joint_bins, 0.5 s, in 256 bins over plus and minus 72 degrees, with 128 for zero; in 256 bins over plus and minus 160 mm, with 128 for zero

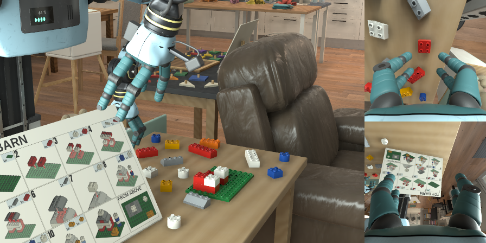R joints 106 24 -116 51 120 -107 108, 531 -235 381, -39 -4 -92, 10 -99 0, 112, tips 19 -66 131, 19 66 131, -19 66 131, -19 -66 131. L joints 44 81 -124 139 12 -56 99, 121 269 70, 0 0 -100, -98 -19 0, 49, tips 18 33 131, 19 -33 131, -19 -33 131, -19 33 131. Torso joints 794. Base. Camera 1071 -958 626, -50 81 -30, 85 52 1

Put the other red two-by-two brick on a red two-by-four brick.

128 128 128 128 128 128 128 255 128 128 128 128 128 128 128 128 128 128 128 128 122 114 130 111 126 134 134 100 128 125 128 128 131 128 128 132 128 128 125 128 128 128 128 128
